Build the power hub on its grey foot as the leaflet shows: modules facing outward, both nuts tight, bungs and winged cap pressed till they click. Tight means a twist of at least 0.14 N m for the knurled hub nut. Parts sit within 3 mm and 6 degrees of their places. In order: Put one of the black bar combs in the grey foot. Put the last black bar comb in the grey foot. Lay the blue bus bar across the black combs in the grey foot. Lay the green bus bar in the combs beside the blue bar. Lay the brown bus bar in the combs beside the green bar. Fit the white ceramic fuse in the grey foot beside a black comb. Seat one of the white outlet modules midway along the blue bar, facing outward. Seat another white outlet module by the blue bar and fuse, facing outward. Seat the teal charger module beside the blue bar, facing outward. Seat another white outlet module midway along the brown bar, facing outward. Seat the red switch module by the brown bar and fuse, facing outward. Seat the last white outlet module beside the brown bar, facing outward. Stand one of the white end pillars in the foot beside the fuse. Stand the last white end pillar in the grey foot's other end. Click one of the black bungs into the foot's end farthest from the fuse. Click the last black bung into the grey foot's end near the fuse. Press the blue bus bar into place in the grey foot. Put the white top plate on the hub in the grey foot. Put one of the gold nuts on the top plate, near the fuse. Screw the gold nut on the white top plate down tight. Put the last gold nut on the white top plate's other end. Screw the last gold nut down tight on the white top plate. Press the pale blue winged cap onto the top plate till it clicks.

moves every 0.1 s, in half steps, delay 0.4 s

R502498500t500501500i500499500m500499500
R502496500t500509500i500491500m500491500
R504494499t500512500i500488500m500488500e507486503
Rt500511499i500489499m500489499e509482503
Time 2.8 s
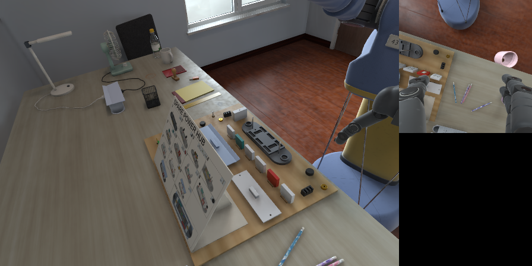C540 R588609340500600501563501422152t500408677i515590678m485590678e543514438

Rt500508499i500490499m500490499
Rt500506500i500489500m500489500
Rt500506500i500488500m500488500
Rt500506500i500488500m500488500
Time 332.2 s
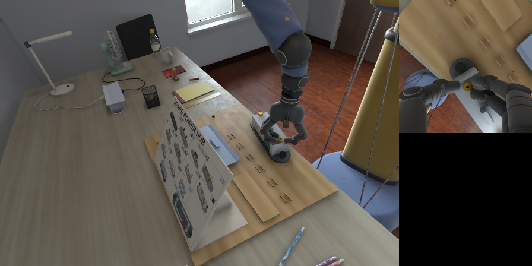C540 R554657409495600502406494532018t500479658i515519660m485520660e513497473

hold
Rt500505500i500495500m500495500
Rt500503501i500495500m500501500
Rt500498500i500495500
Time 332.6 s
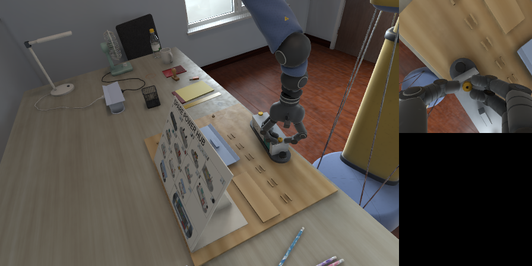C540 R553657409495600501405495532016t500480658i515518660m485519660e513497473

Ri500494500
Ri500494499m500500499
Rt500502499i500499498m500498499
Rt500504499i500499498m500497499
Rt500506498i500497497m500496498
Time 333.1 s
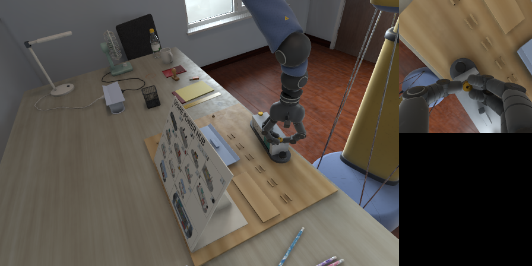C540 R553657408495600501406495532010t500482658i515512661m485518661e513496473

R502496500500522500500t500504499i500497498
R502496500500562500500t500502499m500497499
R502498500500592500500t500502499
R502498500500604502500t500503499i500497499m500496499e499532516
R502498500500606502500t500503498
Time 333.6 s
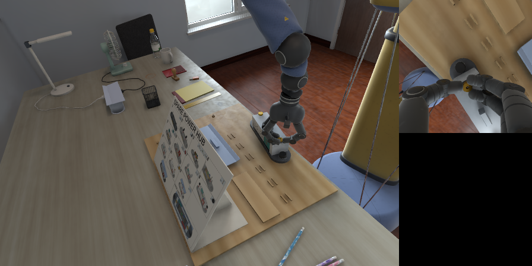C540 R553657408495600502407495537007t500484658i515511660m485517660e513497473

R502496500500606500500t500504498i500497498
R502496502500604500500i500496498m500496498
R502498502500606500500t500504498e499530529
R504498501500610500500
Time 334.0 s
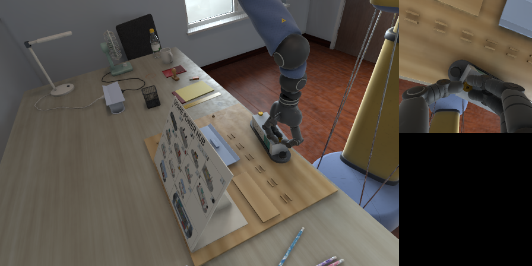C540 R553657408497600505454494588006t500484658i515510660m485516660e512503477

R504496501500610500500
R504496501500610500500
R504496501500612500500e502534536
R504496501500612500500
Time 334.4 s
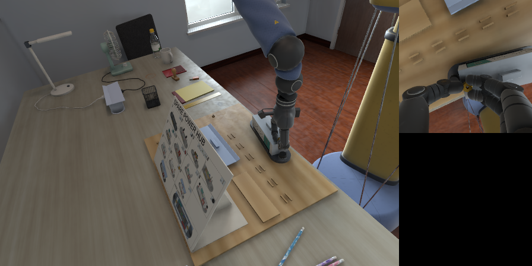C540 R552657408501600506528494596005t500485658i515509660m485515660e512510484

R504498499500608500500
R504496499500606500500e503532542
R504496499500606500500
R504496499500606500500e505526532
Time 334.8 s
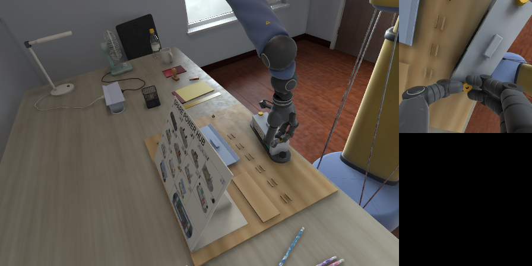C540 R552657409505600503588494547005t500484658i515509660m485515659e512517492

R504496499500606500500
R504496497500604500500
R504496497500600500500e506526527
R504496497500602500500
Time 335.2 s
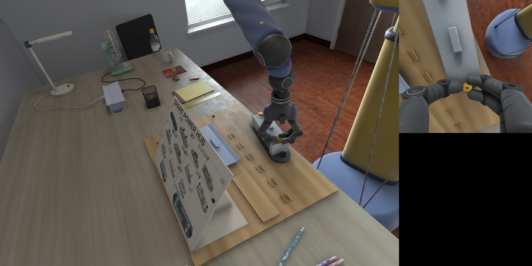C540 R552657409506600499596494474005t500485658i515509660m485515659e513523500

R502496498500600502500
R502496498500600502500e507524515
R502496498500598500500
R502496498498596500500e506518511
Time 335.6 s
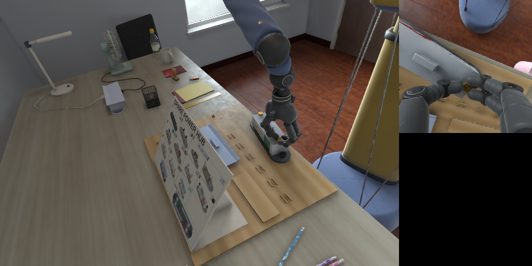C540 R553657409504600496554494416005t500485658i515509660m485515659e514528506

R502496498498598500500
R502496498500596500500
R502496498500596500500e508520497
R500496498500598502500
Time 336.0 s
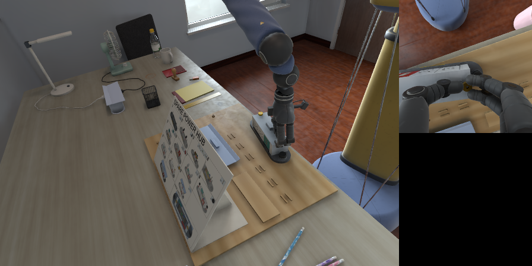C540 R553657409500600494486495401005t500485658i515509660m485515659e516533508

R500496500500580502500
R500496502500544500500
hold
R498496502
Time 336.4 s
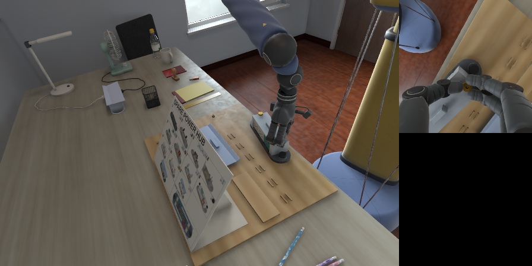C540 R554657409497600496426495433005t500485658i515509660m485515659e517538507

hold
Rt500503499i500498499m500498500
Rt500501500i500499500m500499500
Rt500499500i500501500m500501500
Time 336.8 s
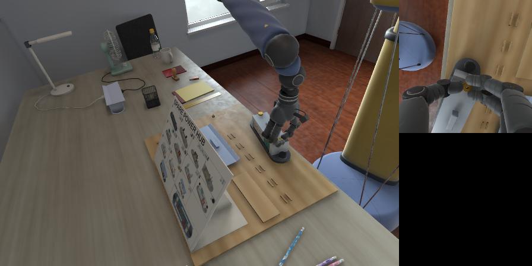C540 R554657409496600497414495449005t500485658i515509660m485515659e518539507

Rt500497500i500503500m500503500
Rt500496499i500504499m500504499
Rt500496500i500505500m500504500
Rt500497500i500504500
Rt500499500i500503500m500499500
Rm500499500
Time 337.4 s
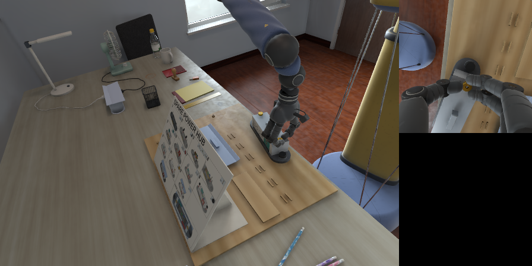C540 R554657409496600497414495448009t500482658i515511660m485517660e518539507

Rt500501500
R502496500500482500500
R502494502500446500500e493482507
R502492502500418502500
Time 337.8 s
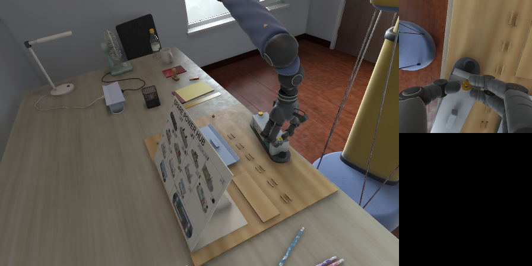C540 R553657409496600497415495448016t500479658i515516660m485519660e518539507

R500494500500406502500i500499500
R500496500500406500500i500501500
R500496500500406498500i500503500e493476505
R500496500500404500500
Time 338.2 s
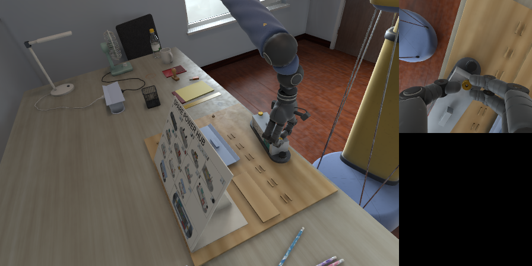C540 R553656409497600495436494423015t500480658i515516660m485519660e516536508

R502496498500402500500
R502498498500402500500e493478493
R502498498500402500500t500499501
R500496498500398500500m500501501
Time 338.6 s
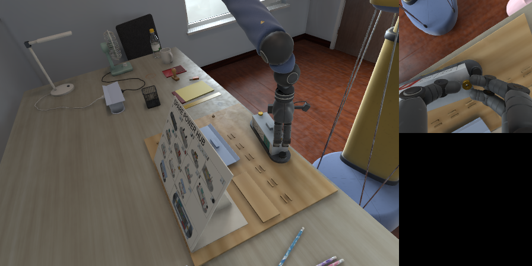C540 R553656409501600494499494400016t500480658i515518660m485519660e515532508

R502498498500396500500e495476479
R502496498500398500500
R502496498500398500500
R504496497500398500500e495472466
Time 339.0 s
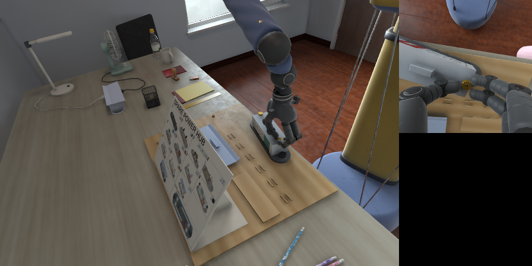C540 R553656409504600496565494424017t500479658i515519660m485519660e514527505

R503496495500396500500
R503496495500396502500
R504498497500394502500e498474462
R504498497500392502500
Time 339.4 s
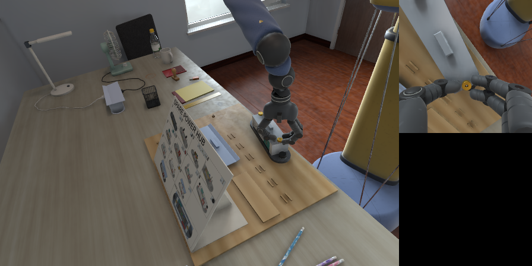C540 R553656409507600500599493488018t500479659i515519660m485519660e512522499

R504498499500394500500
R506496497500392500500e500470462
R506496499500392502500
R506496499500392502500
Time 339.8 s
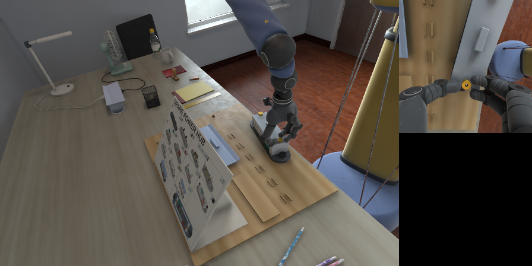C540 R553656408505600504580494560018t500479659i515519660m485519660e512516491

R506498501500394500500e501470469
R506496499500394500500
R504496499500392502500
R504498501500394502500e502470475
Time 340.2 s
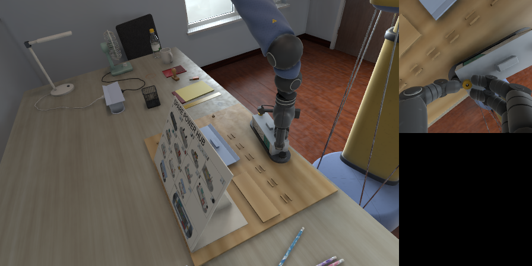C540 R553656408501600506514494599018t500479659i515519660m485519660e512510483

R504500501500398500500
R504502501500398500500
R505502503500422500500
R504498501500462500500
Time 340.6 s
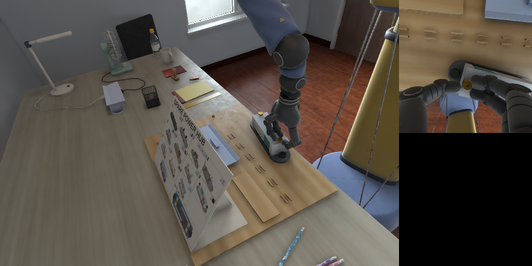C540 R553656408496600504442494581018t500479659i515519660m485519660e512503477

hold
hold
Rt500505500i500495500m500495500
hold
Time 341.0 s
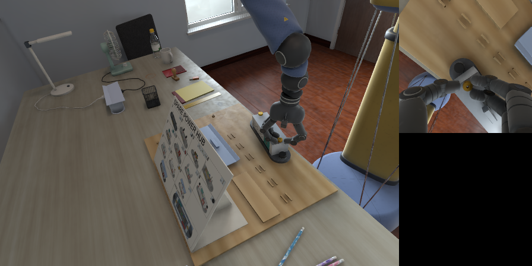C540 R554657409495600502409494540018t500479659i515519660m485519660e512499475

Rt500505500i500495500m500494500
R502498500t500504500i500501500m500494500
Rt500498500m500494499
Rm500493499
Rm500493499
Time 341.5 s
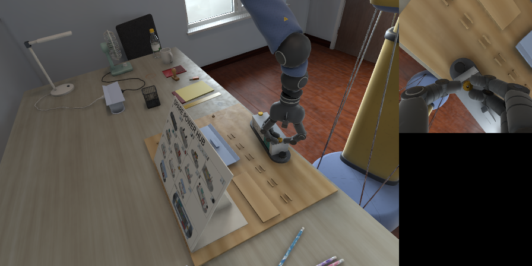C540 R553657409495600502409495540010t500483659i515516661m485516661e512499475

Rt500502499i500498499m500498498
Rt500505498i500496498m500497497
Rt500506498i500495498m500496497
R504496497500510500500e502502498
R504496497500546500500e500508502
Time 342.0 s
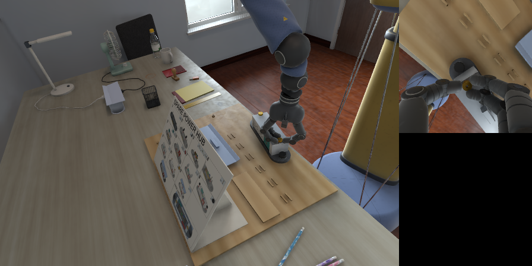C540 R553657409495600502409495540010t500482659i515517660m485512661e512499475

R502496498500582500500m500495497
R502498498500600500500
R502498498500604500500
R500498498500604502500
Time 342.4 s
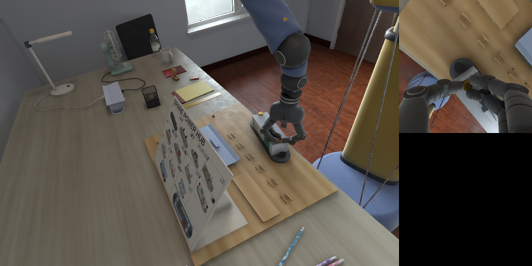C540 R553657409496600503415495552007t500485658i515515660m485512661e512499475

R500496500502606502500e500532522
R500496500502608500500
R500498500500608500500
R500498502500608500500e498530539
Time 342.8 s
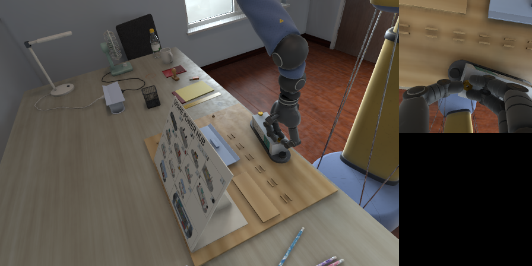C540 R553657408498600505471495596007t500485658i515515660m485512660e512506480

R500496502500608500500
R502498502500608500500
R502498502500608500500
R503498504500606500500t500504497i500498499m500497499e502530540
